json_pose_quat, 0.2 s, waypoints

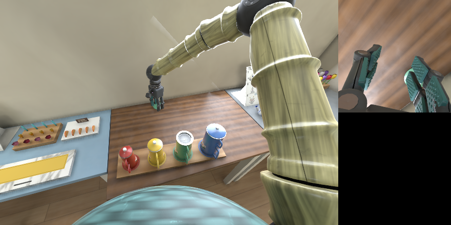R 760 57 925, -1 0 -100, 77 63 -1, 56. Base. Camera 131 -3 1489, 70 -2 -71, -3 -100 0
{"arm": {"position": [0.760, 0.057, 0.925], "rotation": [0.004, -0.427, -0.904, 0.002], "gripper": 0.056}, "base": [0.000, 0.000, 0.000]}

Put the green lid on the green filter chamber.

{"arm": {"position": [0.808, 0.058, 0.902], "rotation": [-0.003, -0.490, -0.872, -0.001]}}
